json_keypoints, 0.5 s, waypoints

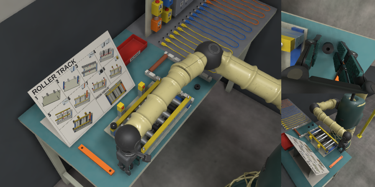R 677 267 19, 0 0 -100, 20 98 0, 40. Base. Camera 424 652 1151, 27 -51 -82, -88 -47 0
{"arm": {"points": [676.4, 267.4, 138.9, 670.8, 238.0, 18.9, 682.9, 296.6, 18.9]}, "base": [0.0, 0.0, 0.000]}

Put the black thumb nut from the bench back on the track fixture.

{"arm": {"points": [676.7, 267.0, 133.3, 673.7, 250.4, 13.3, 680.5, 283.5, 13.3]}, "base": [0.0, 0.1, 0.001]}
